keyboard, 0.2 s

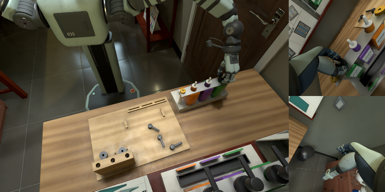R -627 296 293, 0 100 -1, -22 -1 -98, 81, tips 13 -10 103, 18 89 104, 3 90 105, -11 90 102. L 336 592 470, 0 100 1, -13 -1 99, 30, tips 21 -18 104, 20 -61 105, 4 -59 105, -8 -34 50. Base. Camera 1536, -3 84 54, 100 3 0

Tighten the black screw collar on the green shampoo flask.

R> a1 L> a1 q4 x2 thumb -4 1 0 index 0 5 0 ring 0 0 3
